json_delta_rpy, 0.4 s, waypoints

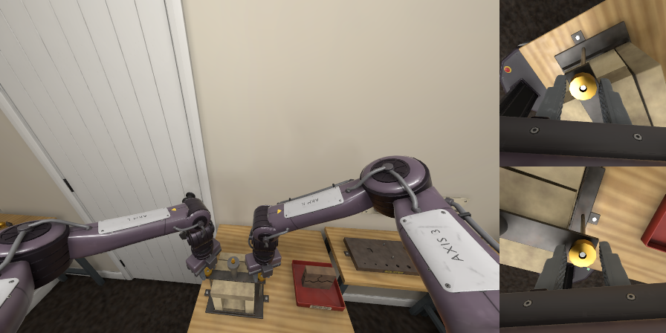R 455 -83 179, 0 1 -100, 21 -98 0, 37. L 490 110 179, -1 1 -100, 74 -67 -1, 37. Base. Camera 148 -9 817, 86 -9 -51, -10 -99 0

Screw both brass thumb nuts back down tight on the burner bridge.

{"right": {"position": {"x": -0.5, "y": 0.4, "z": 0.2}, "rotation": {"roll": -0.2, "pitch": -0.2, "yaw": 55.6}}, "left": {"position": {"x": 0.8, "y": -0.1, "z": -0.2}, "rotation": {"roll": 0.1, "pitch": -0.3, "yaw": 55.1}}, "base": {"forward": 0.4, "left": 0.4, "turn_left": 0.0}}
